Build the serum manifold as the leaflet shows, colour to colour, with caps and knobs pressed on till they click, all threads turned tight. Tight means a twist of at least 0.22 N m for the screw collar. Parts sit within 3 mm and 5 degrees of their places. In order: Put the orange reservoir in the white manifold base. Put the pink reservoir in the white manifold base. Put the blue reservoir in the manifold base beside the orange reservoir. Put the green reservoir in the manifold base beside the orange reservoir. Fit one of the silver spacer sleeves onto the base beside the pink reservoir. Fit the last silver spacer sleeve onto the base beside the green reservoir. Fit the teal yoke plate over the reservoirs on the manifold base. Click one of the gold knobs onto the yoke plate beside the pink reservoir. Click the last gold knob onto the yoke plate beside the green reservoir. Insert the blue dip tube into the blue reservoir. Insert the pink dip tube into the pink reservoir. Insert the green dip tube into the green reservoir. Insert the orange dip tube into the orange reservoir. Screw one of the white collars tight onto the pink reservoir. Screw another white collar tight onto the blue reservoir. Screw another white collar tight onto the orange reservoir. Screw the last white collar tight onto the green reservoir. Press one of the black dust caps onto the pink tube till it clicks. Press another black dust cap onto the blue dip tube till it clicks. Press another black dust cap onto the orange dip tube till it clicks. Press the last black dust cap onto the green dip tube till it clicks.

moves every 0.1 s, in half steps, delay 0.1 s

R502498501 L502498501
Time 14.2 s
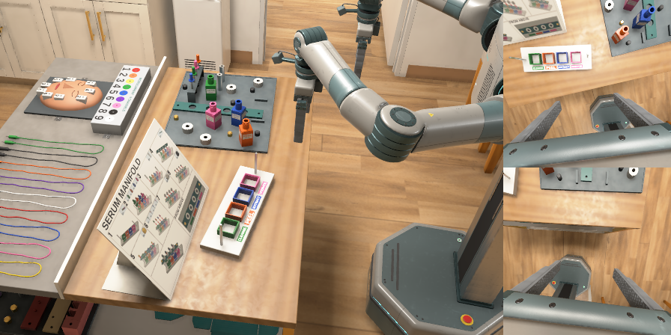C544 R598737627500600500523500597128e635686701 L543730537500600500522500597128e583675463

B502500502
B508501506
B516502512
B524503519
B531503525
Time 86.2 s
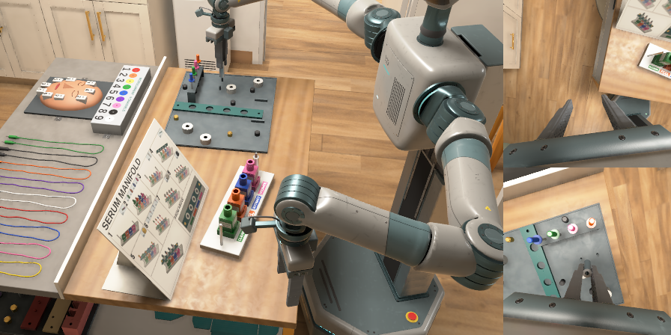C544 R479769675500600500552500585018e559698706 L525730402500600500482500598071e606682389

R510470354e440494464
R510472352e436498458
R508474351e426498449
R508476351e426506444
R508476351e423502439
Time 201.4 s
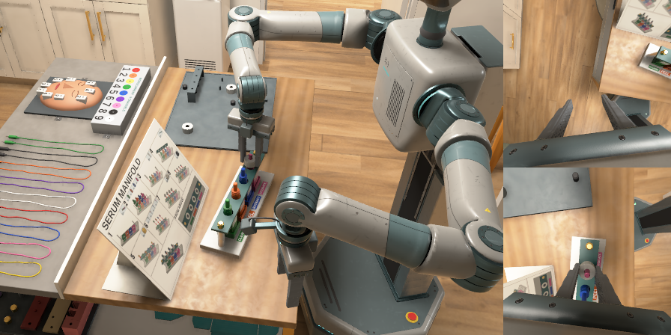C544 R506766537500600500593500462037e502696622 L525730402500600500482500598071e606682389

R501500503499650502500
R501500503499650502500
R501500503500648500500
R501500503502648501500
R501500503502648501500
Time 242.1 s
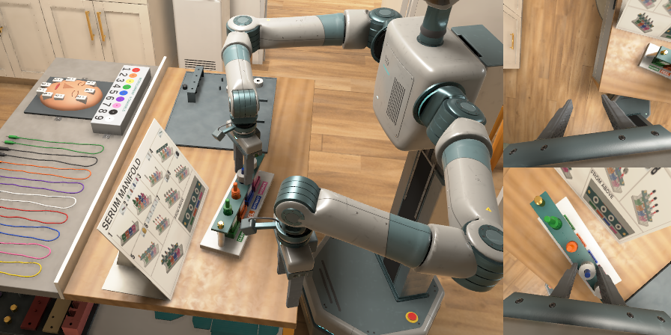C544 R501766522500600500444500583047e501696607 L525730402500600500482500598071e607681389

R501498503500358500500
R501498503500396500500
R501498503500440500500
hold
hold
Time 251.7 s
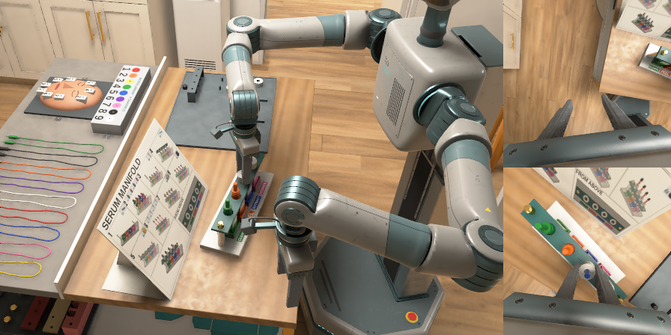C544 R501767522500600500476500597036e501697607 L525730402500600500482500598071e607682389

R503502503500650500500
R503502503500650500500
R503502503501648498500
R503502503501648498500
R503502503501650498500
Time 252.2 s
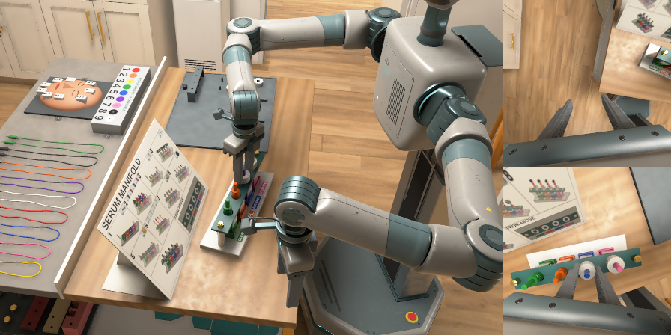C544 R501767522499600500570501571036e502698607 L525730402500600500482500598071e607681389

R503502503500650500500e500504494
R503502503500650500500
R503502503500648500500
R503502503501648498500
R503502503501648498500
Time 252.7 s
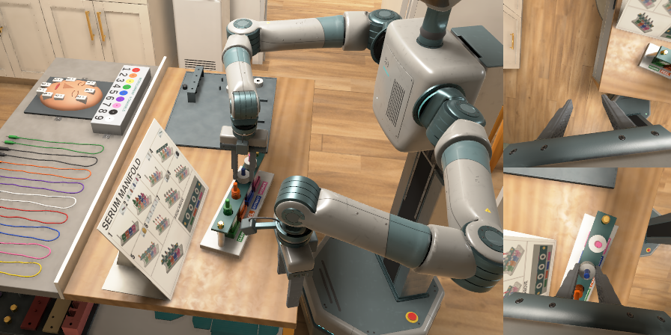C544 R501768522499600500597501477036e502698607 L525730402500600500482500598071e606682389

R503502503500650500500
R503502503500650500500
R503502503500650500500
R503502503500650500500
R503502503500648500500
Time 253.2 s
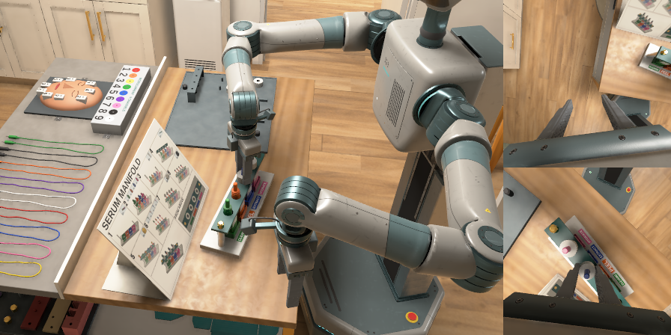C544 R501768522500600501531501405036e502700607 L525730402500600500482500598071e606682389

R503502503500648500500
R503502503500648500500
R501502503498650499500
R501502503498650499500
R501502503500642500500
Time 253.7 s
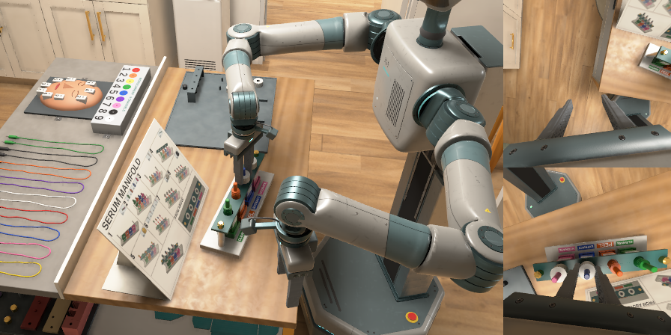C544 R501768522500600500444500417036e502702607 L525730402500600500482500598071e606682389

R501502503500604500500
R501502503500560500500
hold
hold
hold
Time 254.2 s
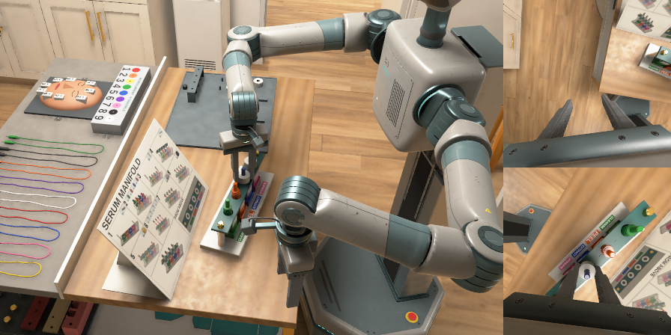C544 R501768522500600500405500469036e502704607 L525730402500600500482500598071e606682389

hold
R501498503
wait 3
R501500503500482500511
R503500503500460500500
R503500503500422500500
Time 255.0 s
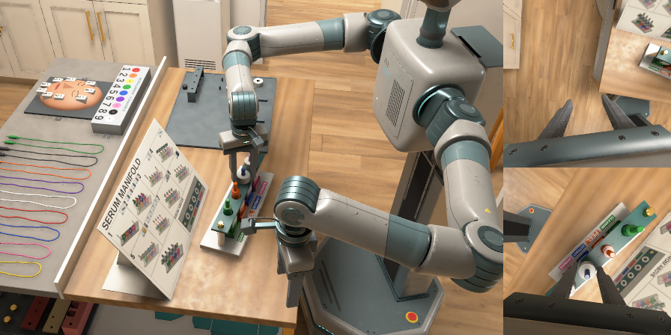C544 R501768522501600500406501466047e502704607 L524730402500600500482500598071e606682389

R503498503500390500500
R501496503500368500500
R501496503500358500500
R501498503498352499500
R501498503498352499500
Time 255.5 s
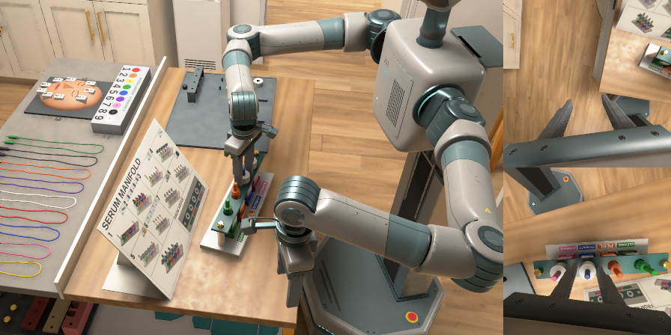C544 R501768522501600501448501414047e502703607 L525730402500600500482500598071e606682389

R501498503498350499500
R502498501499352502500
R502498501499350502500
R502498501500352500500
R501498503500352500500
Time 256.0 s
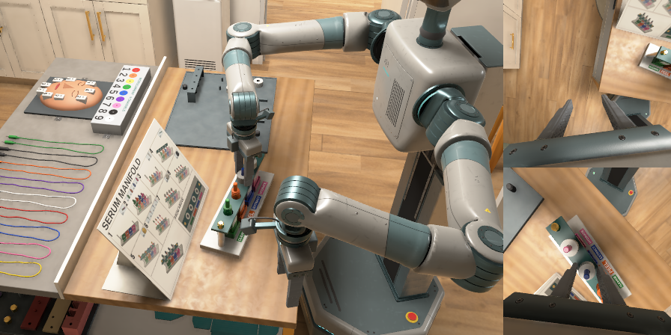C544 R501768522500600501555501416047e502701607 L525730402500600500482500598071e606682389

R501498503500352500500
R501498503498350499500
R501498503498350499500
R501498503500350500500
R503498503500352500500
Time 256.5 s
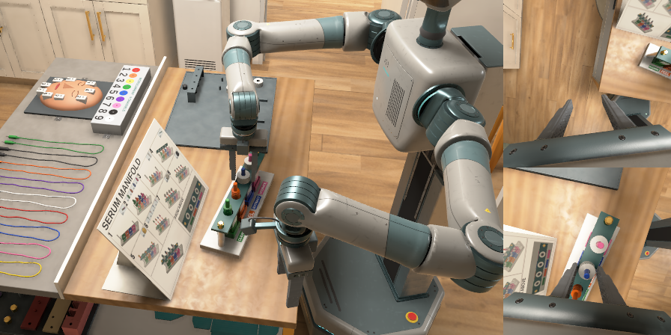C544 R501768522500600500600500503047e502700607 L525730402500600500482500598071e606682389

R503498503500352500500
R503498503500352500500
R501498503500350500500
R501498503500350500500
R501498503500350500500
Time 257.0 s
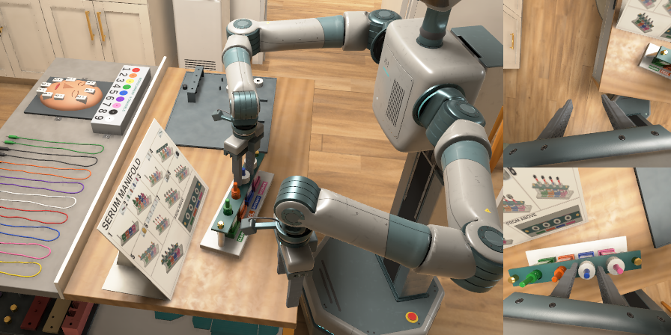C544 R501768522500600500550500586047e501699607 L525730402500600500482500598071e606682389

R501498503500352500500
R501498503500352500500
R501498503500352500500
R501498503500352500500
R501498503500352500500
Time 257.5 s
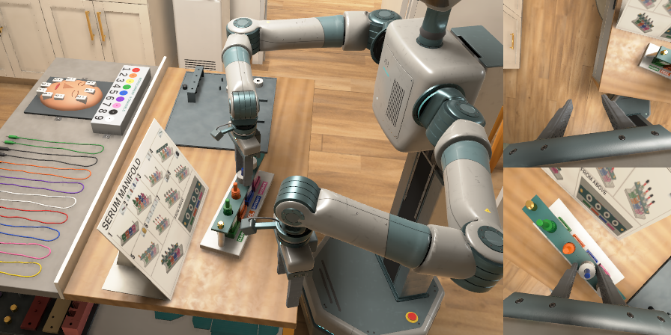C544 R501768522500600500462500592047e501698607 L525730402500600500482500598071e606682389

R501498503500350500500e500492494
R502498501500358500500
R502498501500396500500
R503500503500440500500
hold
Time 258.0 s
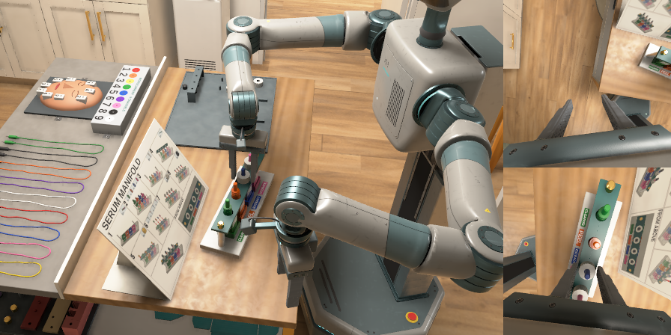C544 R501768522500600500401500517047e501696607 L525730402500600500482500598071e606682389

hold
R501498503
hold
hold
R501498503500518500484
R503498503500540500500
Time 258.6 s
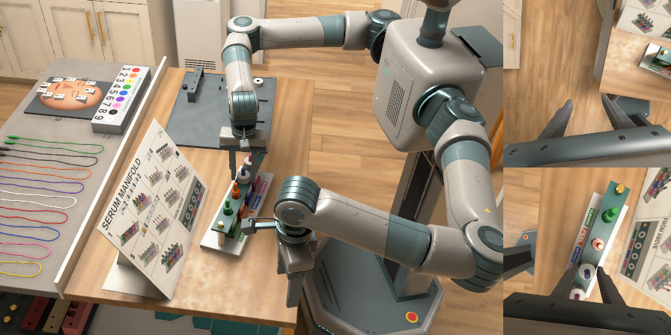C544 R501768522500600500401500511042e501696607 L525730402500600500482500598071e606682389

R503500503500576500500
R503500503500610500500
R501500503500632500492
R501502503500642500500
R501502503500646500500
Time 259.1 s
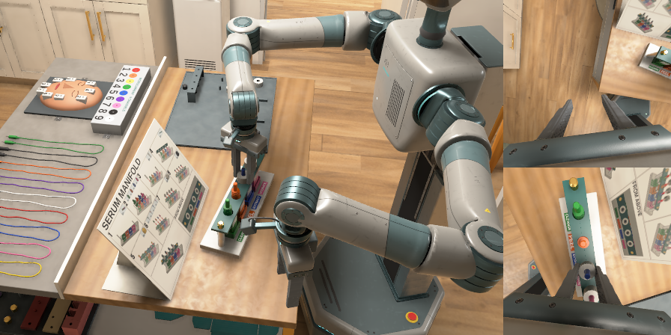C544 R501768522500600500425500566037e501697607 L525730402500600500482500598071e606682389

R501502503500648500500
R501502503500648500500
R501502503500648500500
R501502503500648500500e501504492
R503502503500648500500
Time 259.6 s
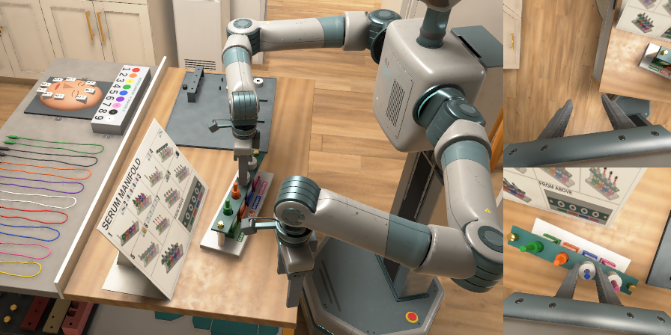C544 R501768522500600499516501599037e501699607 L525730402500600500482500598071e606682389

R503502503500648500500
R503502503500648500500
R503502503501648498500
R503502503501648498500
R503502503501648498500
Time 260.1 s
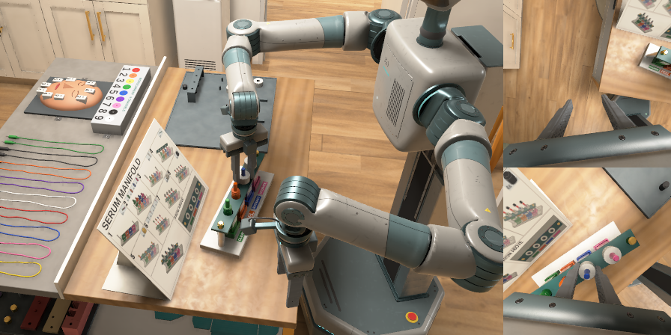C544 R501768522499600500592501539037e502699607 L525730402500600500482500598071e606682389

R503500503501644498500
R503500503501626498500
R503500503501606498500
R503500503501588498500
R503500503500578500500
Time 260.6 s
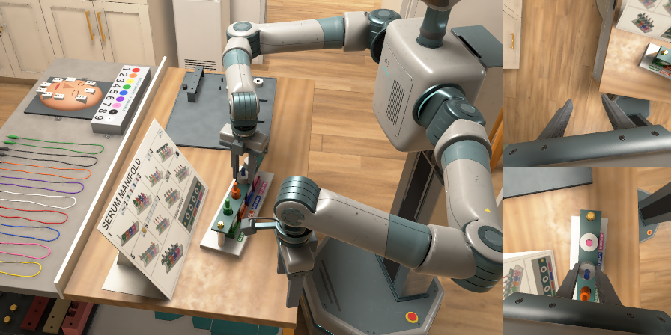C544 R501768522500600500589500454038e502701607 L524730402500600500482500598071e606682389

R501500503500556500500
R501500503500534500500
hold
hold
hold
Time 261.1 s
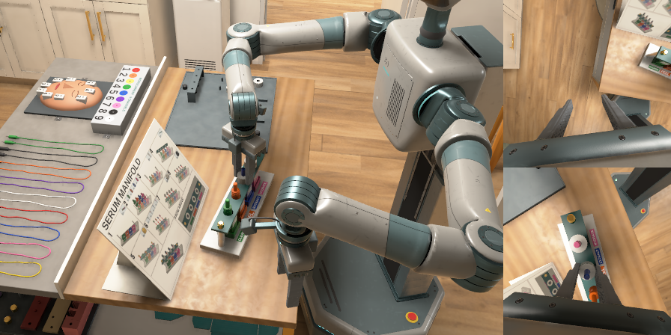C544 R501768522500600500572500431037e502702607 L525730402500600500482500598071e607682389

hold
R501500503500502500513
hold
hold
hold
R503484503
